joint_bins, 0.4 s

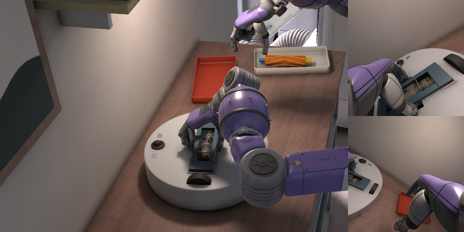R joints 136 50 -67 111 -104 98 -123, 532 -178 236, 0 0 -100, 100 0 0, 45, tips 15 5 124, 16 87 125, 6 44 74, -10 40 66. L joints 124 31 -81 103 54 -93 80, 594 70 90, 1 0 -100, -98 -20 -1, 66, tips 15 -6 124, 24 -87 125, 6 -87 125, -10 -40 66. Torso joints 285. Base. Camera 152 1186 1064, 34 -73 -59, -93 -35 -11

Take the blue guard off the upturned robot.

128 128 128 128 128 128 128 81 128 130 128 128 125 128 129 128 127 129 129 128 126 128 127 129 126 129 129 176 128 128 128 128 128 128 128 128 128 128 128 128 128 128 128 128
